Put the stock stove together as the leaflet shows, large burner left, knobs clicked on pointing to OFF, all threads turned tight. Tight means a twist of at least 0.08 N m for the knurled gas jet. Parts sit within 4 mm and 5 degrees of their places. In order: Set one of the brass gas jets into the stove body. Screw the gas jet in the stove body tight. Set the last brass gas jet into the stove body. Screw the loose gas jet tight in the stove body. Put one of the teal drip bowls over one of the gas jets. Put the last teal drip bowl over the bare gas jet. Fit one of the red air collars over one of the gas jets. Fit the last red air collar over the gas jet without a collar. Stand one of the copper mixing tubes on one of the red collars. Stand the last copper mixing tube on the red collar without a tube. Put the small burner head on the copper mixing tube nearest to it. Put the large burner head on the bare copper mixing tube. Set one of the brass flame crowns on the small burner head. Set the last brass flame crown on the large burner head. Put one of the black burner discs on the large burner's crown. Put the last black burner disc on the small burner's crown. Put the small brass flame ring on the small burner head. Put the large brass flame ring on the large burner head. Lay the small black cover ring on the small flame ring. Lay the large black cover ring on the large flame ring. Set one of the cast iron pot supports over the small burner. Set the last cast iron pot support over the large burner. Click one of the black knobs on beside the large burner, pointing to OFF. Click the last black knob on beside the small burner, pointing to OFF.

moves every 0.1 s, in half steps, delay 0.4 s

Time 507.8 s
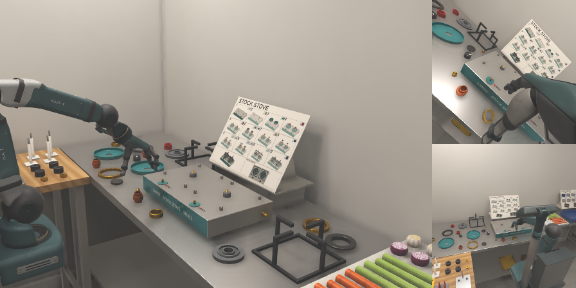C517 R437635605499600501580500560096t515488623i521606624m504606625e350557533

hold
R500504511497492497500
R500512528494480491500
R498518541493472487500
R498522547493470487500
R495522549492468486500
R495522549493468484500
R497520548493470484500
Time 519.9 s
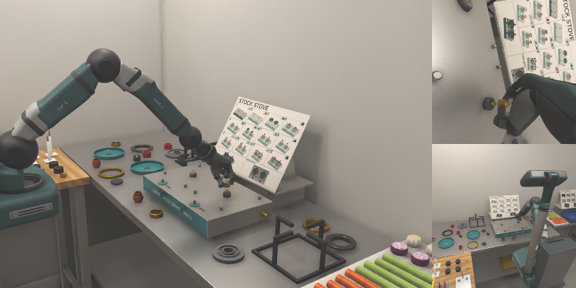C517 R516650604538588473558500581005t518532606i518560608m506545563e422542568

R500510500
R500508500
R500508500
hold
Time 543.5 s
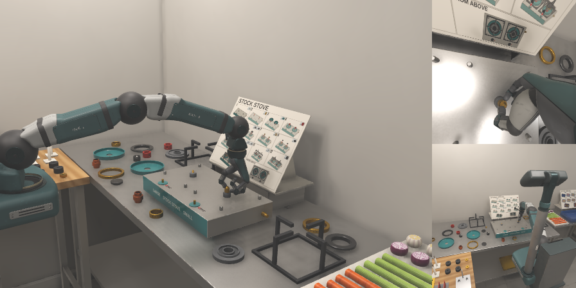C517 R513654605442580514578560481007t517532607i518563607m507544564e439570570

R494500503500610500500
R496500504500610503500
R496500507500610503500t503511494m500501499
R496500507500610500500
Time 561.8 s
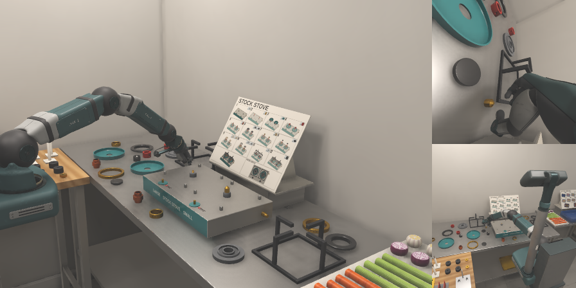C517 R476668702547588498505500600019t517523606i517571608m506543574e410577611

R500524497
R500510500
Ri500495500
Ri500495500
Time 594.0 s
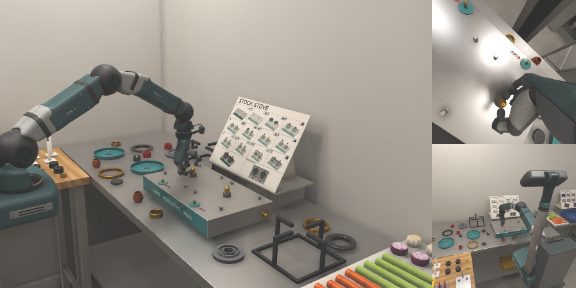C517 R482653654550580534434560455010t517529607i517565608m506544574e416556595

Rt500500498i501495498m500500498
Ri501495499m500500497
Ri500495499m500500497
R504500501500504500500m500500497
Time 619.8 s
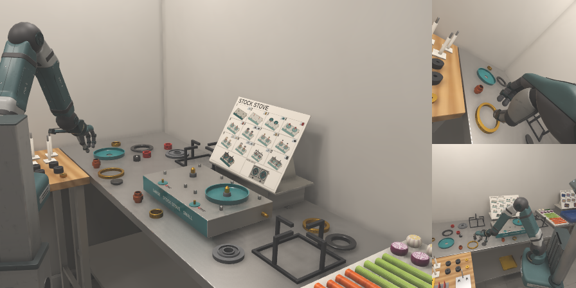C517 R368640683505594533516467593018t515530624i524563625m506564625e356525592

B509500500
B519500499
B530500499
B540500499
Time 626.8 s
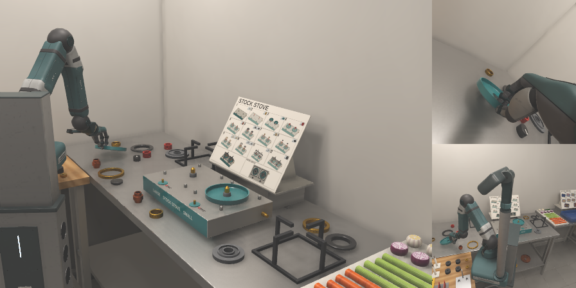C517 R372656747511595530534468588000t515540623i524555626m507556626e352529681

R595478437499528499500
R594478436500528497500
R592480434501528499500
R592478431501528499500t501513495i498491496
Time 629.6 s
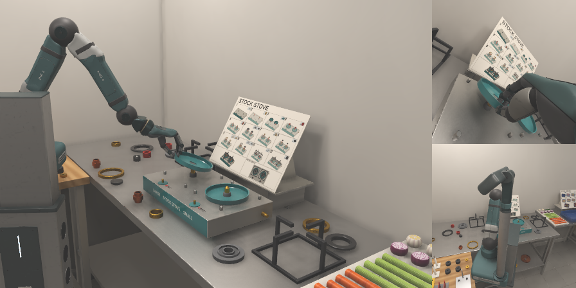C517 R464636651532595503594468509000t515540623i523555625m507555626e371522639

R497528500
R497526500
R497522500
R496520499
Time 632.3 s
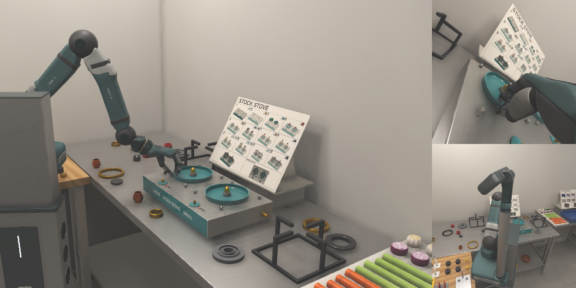C517 R463655651533594503594467509000t515539623i523553624m505554625e387532640

Rt500498500i500502500m500502500
Rt500496500i500504499m500504499
Rt500495500i500507500m500507500
Rt500494500i500507500m501506500
Rt500496500
Ri500502500
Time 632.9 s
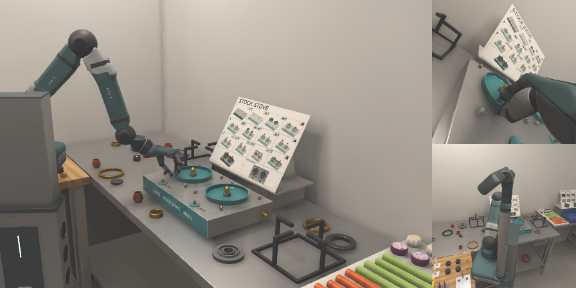C517 R463654650533594503594467509004t515536624i524555625m505556625e387532640

R500496500t500494500i500507500m501506500
R500478500t500482500i500518500m500518500
R497458506t500480500i500520500m500520500
R493454535503494503500t501485500
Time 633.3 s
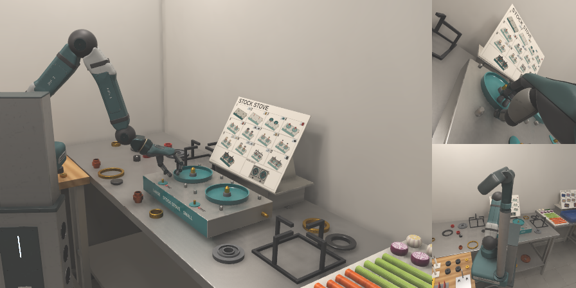C517 R463654650533594503594467509015t515531624i524562625m506562625e387532640

R490462569503488506500
R489478595504482507500
R488492607504480507500
R486500612504480507500
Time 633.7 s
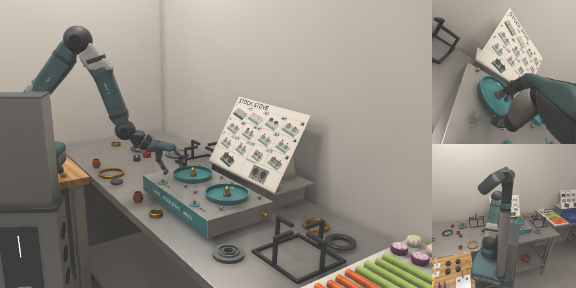C517 R462647653532595504594467510053t515513624i524581625m506581625e380527640

R485504613504480507500
R484506614506480509500
R484506614504482510500
R485506616503482509500
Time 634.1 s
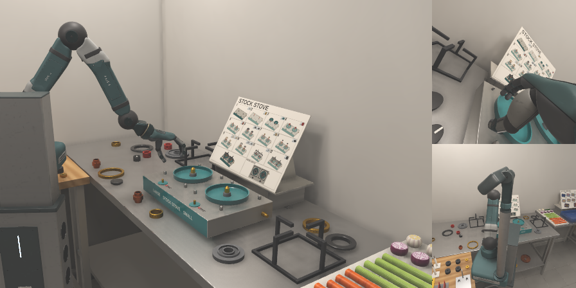C517 R459644675526596510593472523057t515511624i524583625m506583625e377526647

R485506616503482509500
R482506616503484509500
R482506616503484509500
R484506614501484507500
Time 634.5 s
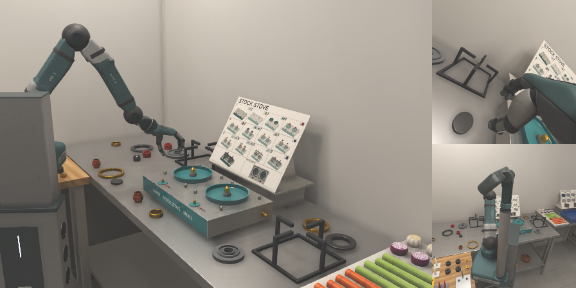C517 R456646699518597516591477535057t515511624i524583625m506583625e377528656

R484506614501486507500
R484506614503488509500
R484506614501488507500
R482506613501488507500
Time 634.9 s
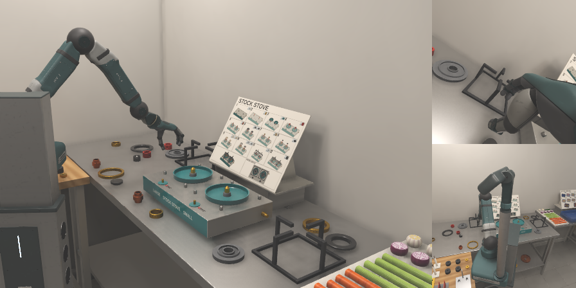C517 R452647723510598518587483546057t515511624i524583625m506583625e378533666

R482506613500490508500
R484506612500490508500
R484506612500490506500
R485504613501492507500
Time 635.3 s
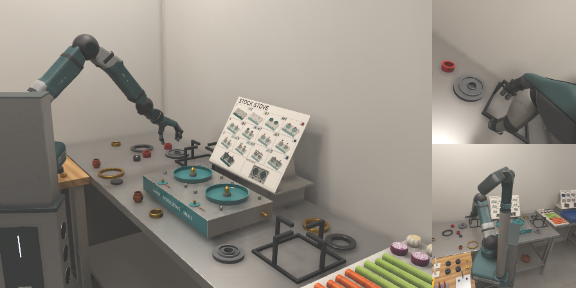C517 R449648748502598519584488554057t515511624i524583625m506583625e379540676

R484506612500492508500
R485512610499492507500
R486520609500494506500
R487536600500496506500
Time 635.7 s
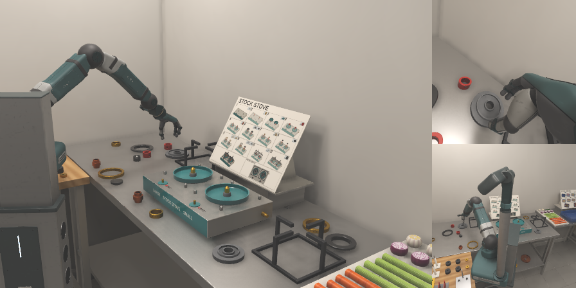C517 R446650772494598518580494560057t515511624i524583625m506583625e380550688

R488550585500496506500
R494554551
R498548521
R500526506
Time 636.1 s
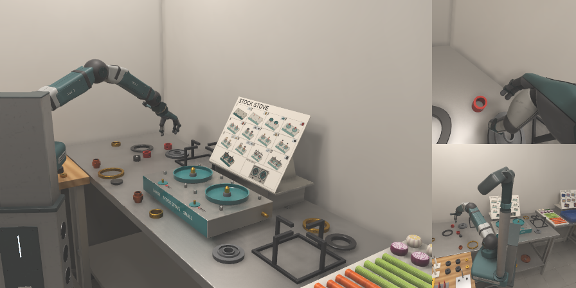C517 R442654795488598516577499564057t515511624i524583625m506583625e381569700

hold
R500502500
hold
hold
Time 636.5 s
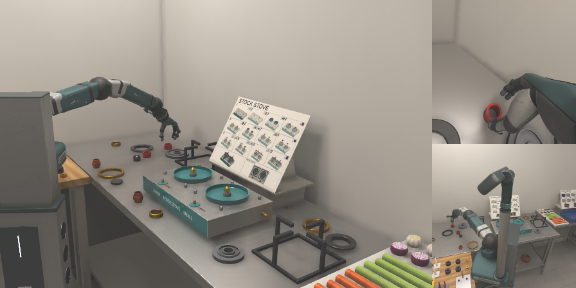C517 R441664802486598516576500564057t515511624i524583625m506583625e381583704

hold
R500516497
R500534497t500506500i500495500m500495500
R500538500
R501530501i500495500m500495500
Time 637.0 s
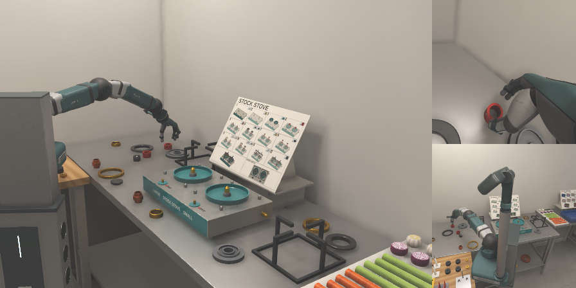C517 R441664802487598516577500564057t515511624i524583625m506583625e381583704

R500520500t500504500i500495500m500495500
R500510500t500504500i500495500m500495500
Rm500495500
Rt499503500i500496500m500495500
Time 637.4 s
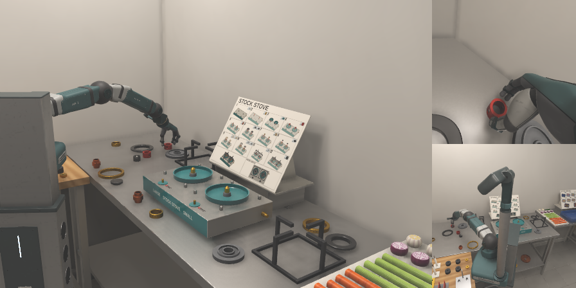C517 R441671802487598516577500564047t516516624i524578625m506578625e382588705

Rt499503500i500496500m500495500
Rt500499500m500495500
Rt500502500i500501500m500499500
Rt501508499i500499500m500498499
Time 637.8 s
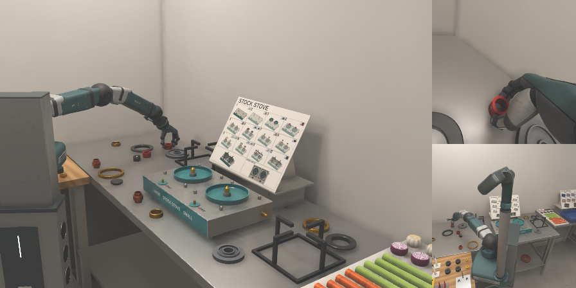C517 R441672802487598516577500564039t515519624i524573625m506573625e382589705

Rt501514498i499497499m500497498
Rt501513498i499495499m500495498
Rt501513498i499493499m500493498
hold
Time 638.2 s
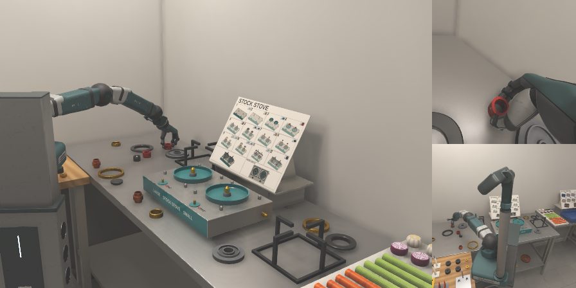C517 R441672802487598516577500564038t515519624i524572625m506571626e382589705

R499496499
R499478499t500512498
R500456497
R500444477500502500500
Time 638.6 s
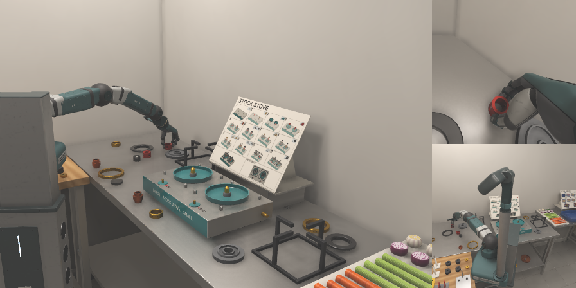C517 R441672802487598516577500564035t516521624i523572625m506571625e382589705

R499446450500504500500
R501454424500506500500
R501468404499508501500
R499478394499510501500
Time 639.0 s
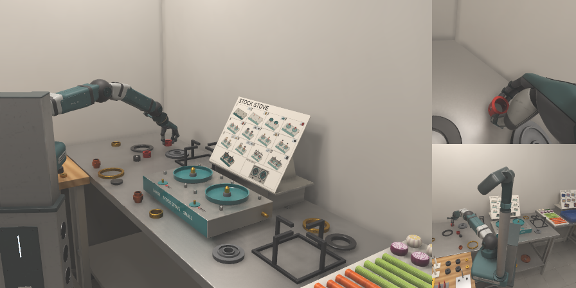C517 R441665800487598516577500564035t515521624i523572625m506571625e381580703

R501482393499510501500
R504484393499510501500
R509484393499512501500
R515484393499514501500
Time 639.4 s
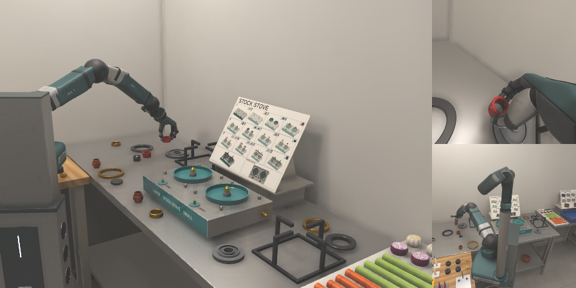C517 R441657781488598518581499559035t515521624i523572625m506571625e380558694

R519484391499514501500
R525482394499516501500
R529482396499518501500
R535482396499518501500
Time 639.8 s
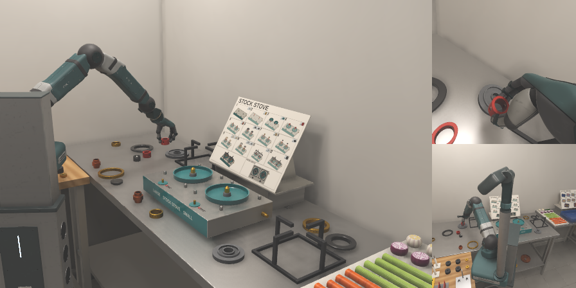C517 R443653758490598519586499551035t515521624i523572625m506571625e379544682

R539482397499518499500
R540480398499518499500
R542480397499520501500
R542480397499522501500
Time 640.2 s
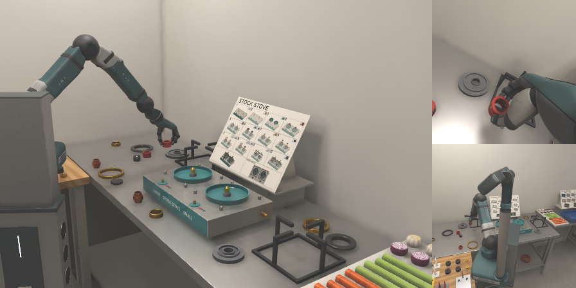C517 R448649735492598520592500539035t515521624i523572625m506571625e379536671

R542480397500520500500
R542480397499520499500
R542480397500520500500
R542482397499522501500
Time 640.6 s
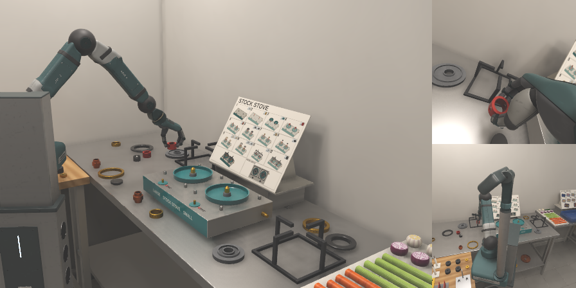C517 R457645714495598521597500525035t515521624i523572625m506571625e379531661

R540482396499522501500
R540480396499520499500
R540480396499520499500
R540482396500522500500
